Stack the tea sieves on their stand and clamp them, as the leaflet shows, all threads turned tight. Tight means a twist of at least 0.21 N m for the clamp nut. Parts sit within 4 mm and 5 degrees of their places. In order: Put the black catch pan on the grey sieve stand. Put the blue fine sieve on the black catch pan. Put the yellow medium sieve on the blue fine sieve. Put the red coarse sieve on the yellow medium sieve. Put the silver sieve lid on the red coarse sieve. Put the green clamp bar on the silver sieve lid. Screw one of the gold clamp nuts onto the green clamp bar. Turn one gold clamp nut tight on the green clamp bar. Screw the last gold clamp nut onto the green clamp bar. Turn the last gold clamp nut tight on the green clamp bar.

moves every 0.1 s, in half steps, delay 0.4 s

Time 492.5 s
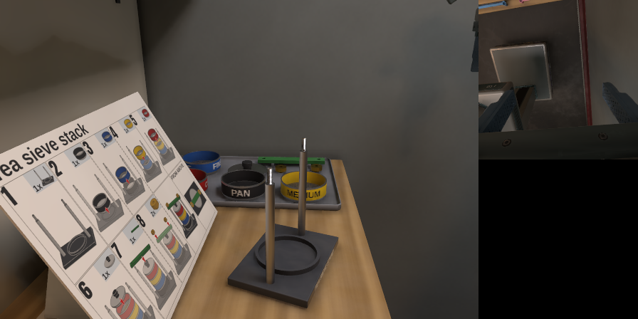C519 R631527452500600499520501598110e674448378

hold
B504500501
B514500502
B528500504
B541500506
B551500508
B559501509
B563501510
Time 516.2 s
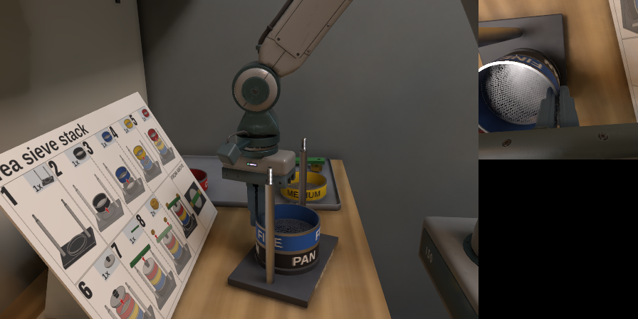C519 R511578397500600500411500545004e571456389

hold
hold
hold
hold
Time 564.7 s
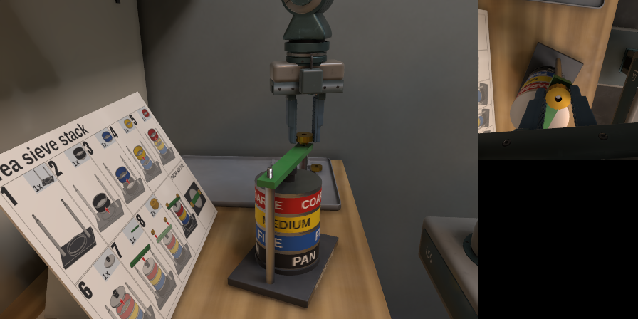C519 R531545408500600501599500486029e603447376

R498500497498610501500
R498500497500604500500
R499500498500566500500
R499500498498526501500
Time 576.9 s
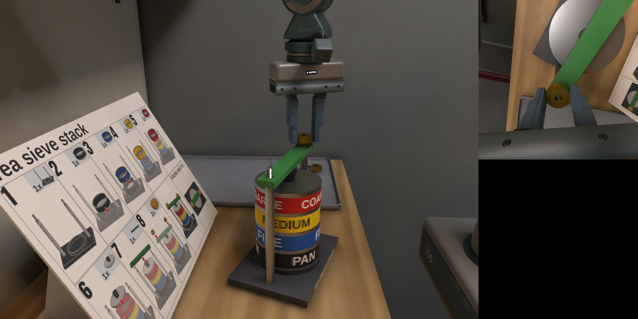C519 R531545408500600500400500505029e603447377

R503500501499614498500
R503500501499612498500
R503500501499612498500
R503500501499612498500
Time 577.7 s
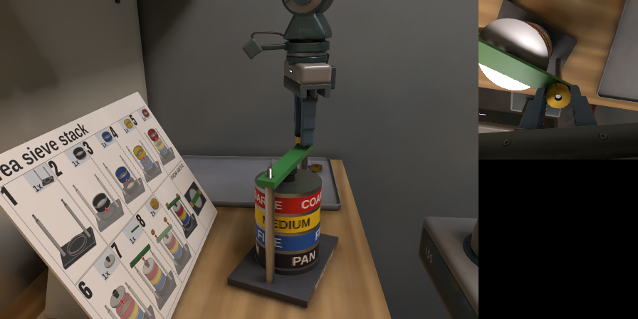C519 R531545408500600500509500600029e603447377

R504500500497612499500
R503500498497612499500
R502500499499612498500
R502500499500612500500
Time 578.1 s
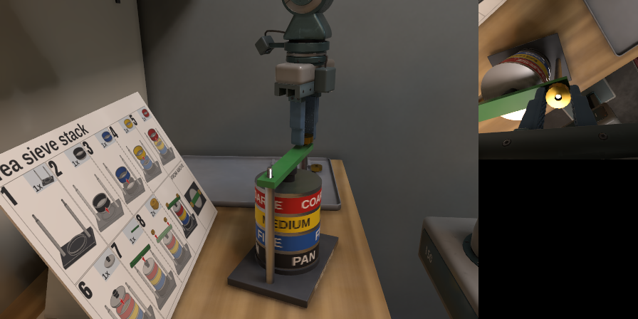C519 R531545408500600501578500562029e603447376

R502500499500612500500
R502500499500612500500
R502500499500612500500
R502500499500612500500
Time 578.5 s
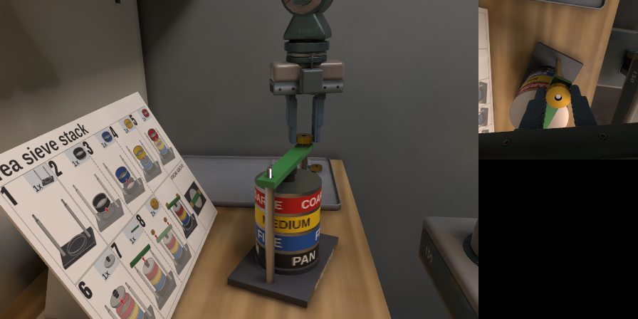C519 R531545408500600500599500487029e603447377

R502500499500610500500
R502500499500602500500
R502500499498566501500
R500500500498526501500
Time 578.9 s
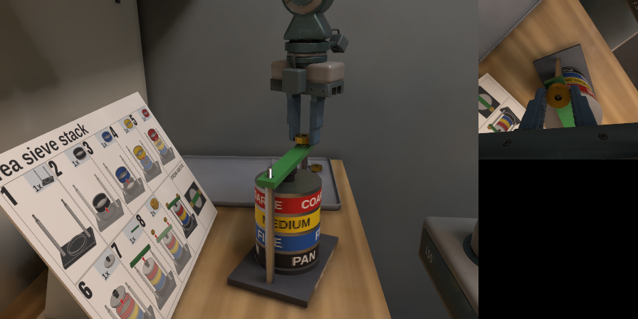C519 R531545408500600500559500419029e603447377

hold
hold
R500500500499500498511
hold
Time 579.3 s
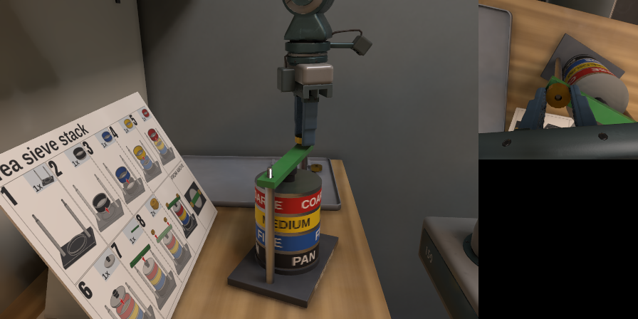C519 R531545408499600500513500401029e603447376

hold
hold
R500500500500492500500
R500500500500456500500
R500500500500416500500
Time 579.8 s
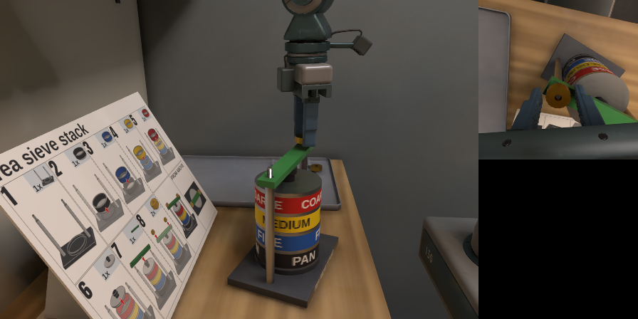C519 R531545408500600500513500401040e603447377

R500500500501394502500
R500500500501388502500
R502498499500388500500
R500498500500390500500
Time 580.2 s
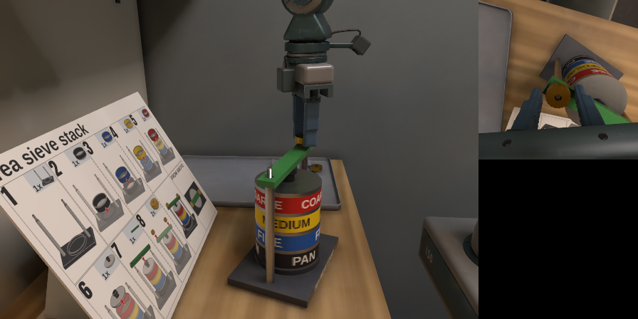C519 R531545408500600500534500406040e603447377

R500500500500390500500
R500500500500390500500
R500500500500388500500
R500500500500388500500
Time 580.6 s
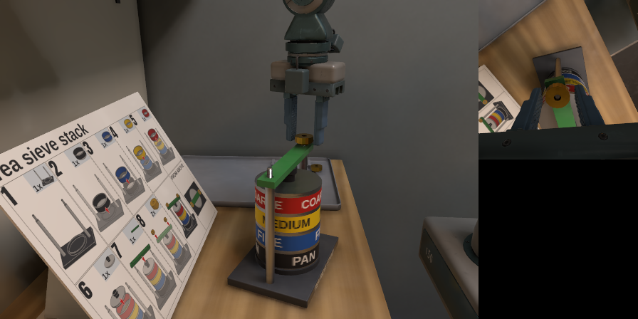C519 R531545408500600500591500459040e603447376

R500500500500388500500
R500500500500390500500
R500500500500390500500
R501500502500390500500
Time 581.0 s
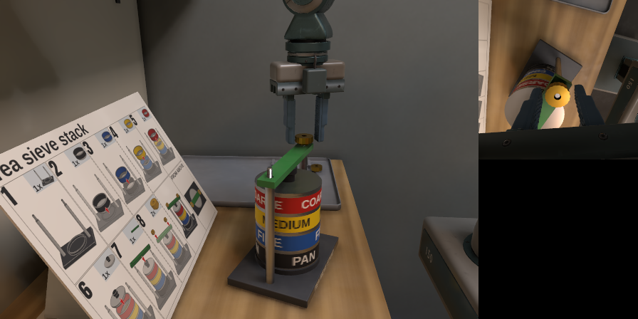C519 R531545408500600500593500537040e603447377

R501500502500390500500
R500500500500388500500
R499498498501388502500
R500498500501390502500
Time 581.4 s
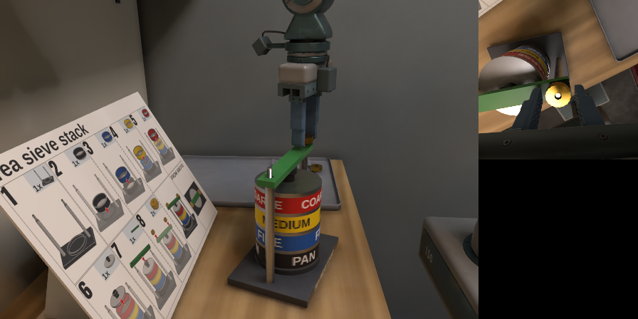C519 R531545408500600499538501593040e603447377

R500500500500390500500
R500500500502388499500
R500500500500388500500
R500500500500390500500
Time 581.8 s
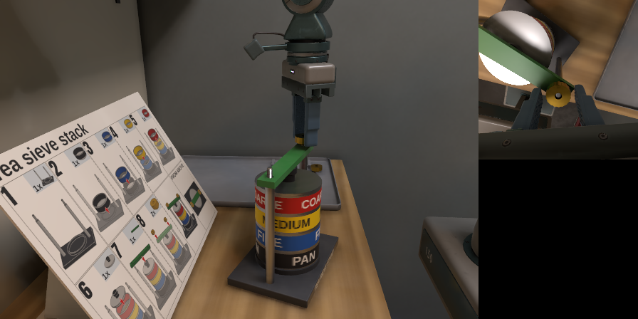C519 R531545408500600500459500591040e603447377

R500500500500390500500
R498500501501390502500
R500498500501390502500
R500500500500396500500
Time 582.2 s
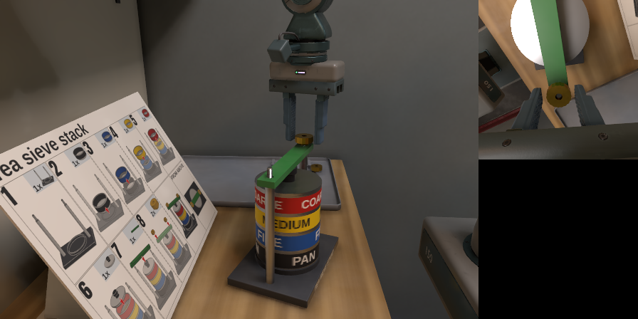C519 R532545408500600500406500534040e603447377

R500500500500432500500
hold
hold
R500500500500500500460
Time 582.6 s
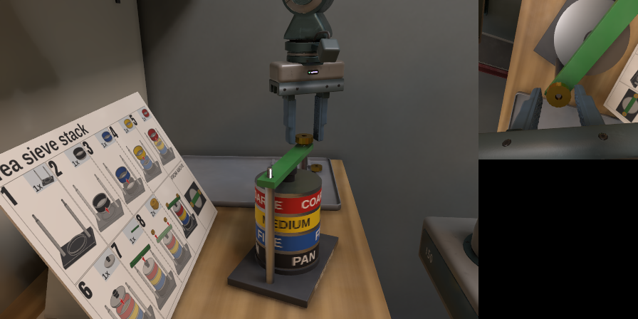C519 R531545408500600500410500456040e603447377

R500500500
hold
hold
R501500502500508500500
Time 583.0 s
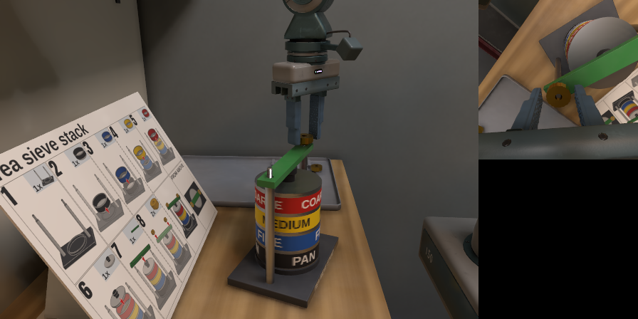C519 R531545408500600500421500439040e603447377

R501500502500546500500
R501500502500586500500
R501500502499606498500
R503500501499610498500
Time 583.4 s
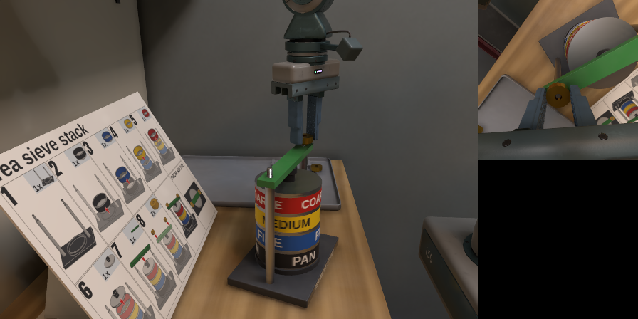C519 R531545408500600500420500440029e603447377

R503500501500612500500
R503500501500612500500
R503500501500612500500
R503500501500612500500
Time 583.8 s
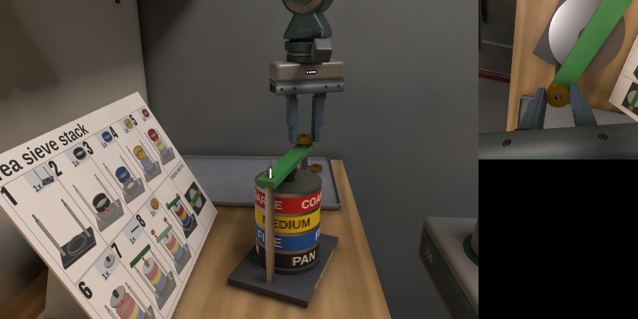C519 R531545408500600500400500505029e603447377

R503500501499612498500
R503500501499612498500
R503500501499612498500
R503500501499612498500
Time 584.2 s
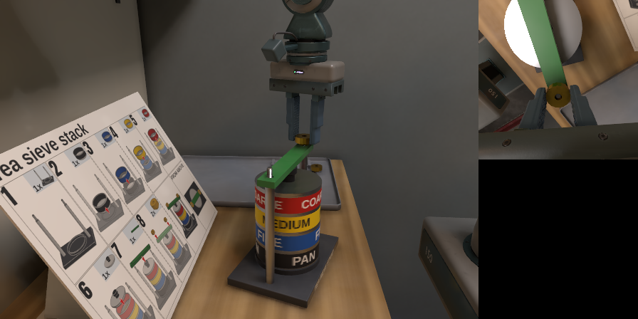C519 R531545408499600500435500576029e603447377

R503500501499612498500
R503500501499612498500
R503500501500610500500
R503500501500610500500
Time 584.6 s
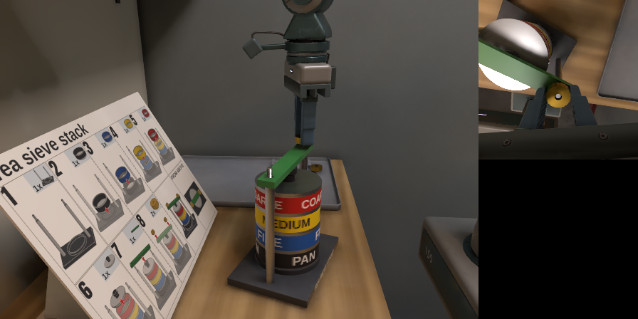C519 R531545408500600500510500600029e603447377

R502500499500612500500
R502500499497612499500
R502500499498612501500
R502500499500612500500
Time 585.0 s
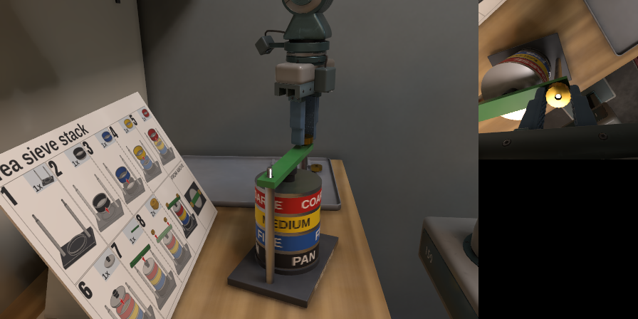C519 R531545408500600500578500562029e603447377

R502500499500610500500
R502500499500610500500
R502500499500612500500
R502500499500612500500
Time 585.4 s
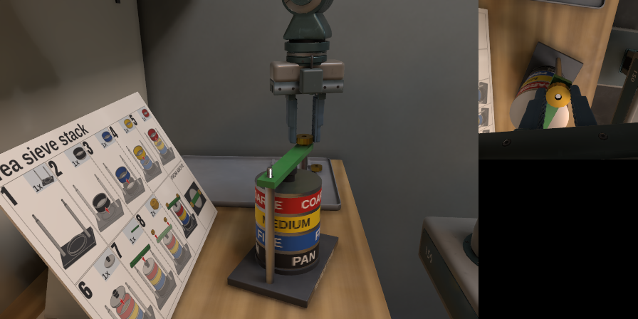C519 R531545408500600500599500486029e603447377

R502500499500610500500
R502500499498604501500
R502500499498566501500
R502500499500526500500
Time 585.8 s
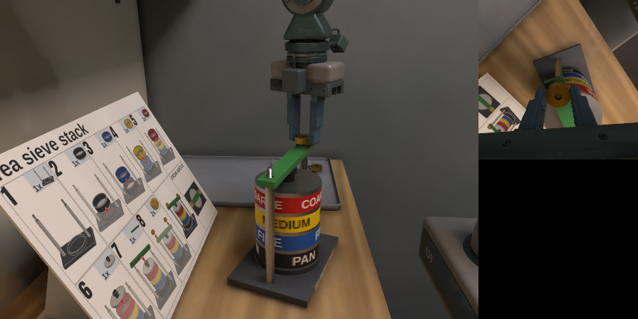C519 R531545408500600500559500419029e603447377

hold
hold
R502500499499498498511
hold
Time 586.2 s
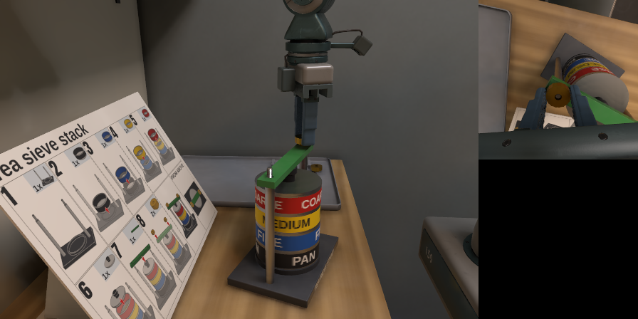C519 R531545408499600500513500401029e603447376

hold
hold
R498500501500492500500
R498500501500456500500
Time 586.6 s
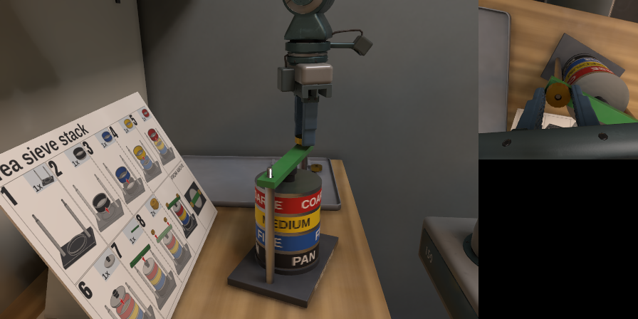C519 R531545408500600500513500401040e603447377

R500500500500418500500
R500500500500396500500
R500500500501392502500
R500500500501392502500
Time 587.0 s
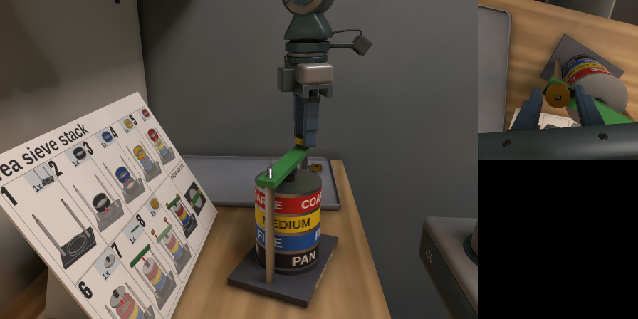C519 R531545408500600500525500403040e603447377

R501500502500392500500
R501500502500392500500
R500500500500392500500
R502498499500392500500
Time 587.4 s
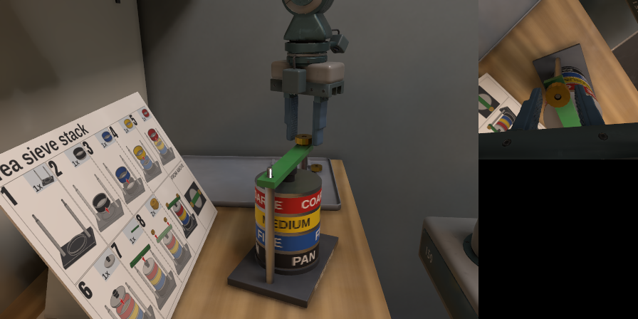C519 R531545408500600500585500448040e603447377

R500498500500392500500
R500500500500392500500
R500500500500392500500
R500500500500392500500
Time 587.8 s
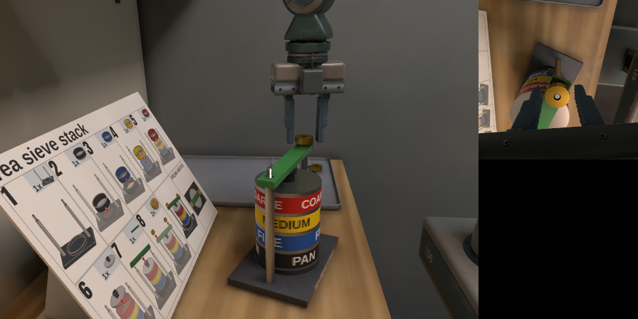C519 R532545408500600500597500523040e603447377

R500500500500392500500
R500500500500392500500
R500500500500392500500
R500500500501392502500
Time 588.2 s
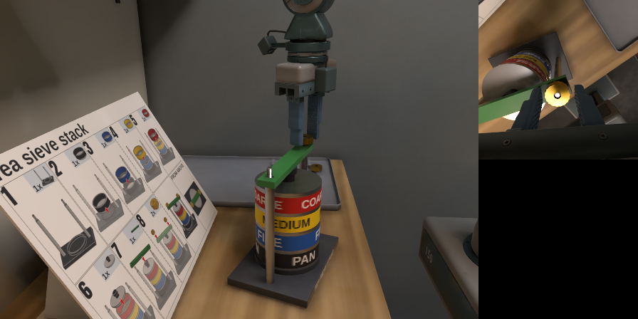C519 R531545408500600499552501585040e603447377

R500500500501392502500
R500498500500392500500
R500500500500392500500
R498500501500392500500
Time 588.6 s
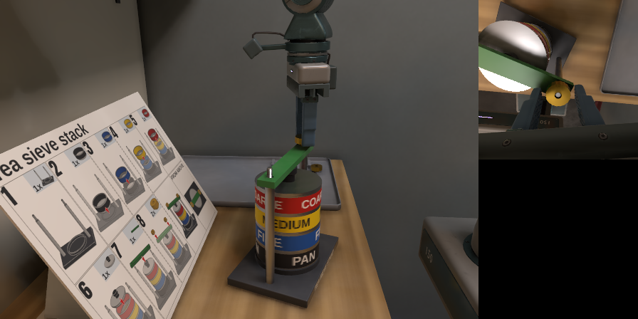C519 R531545408500600499477500597040e603447377

R500500500501392502500
R500500500501392502500
R500500500500400500500
R500498500500436500500
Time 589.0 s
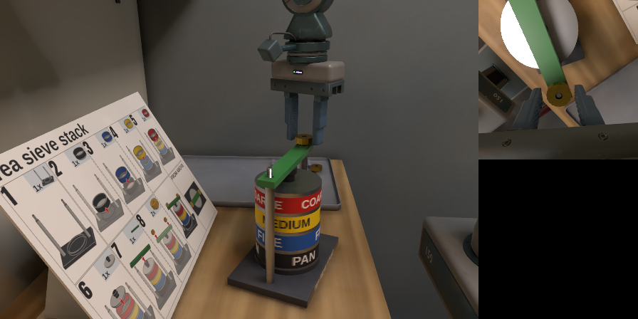C519 R531545408500600499415500552040e603447377

R500500500500474500500
hold
R500500500500500500460
hold
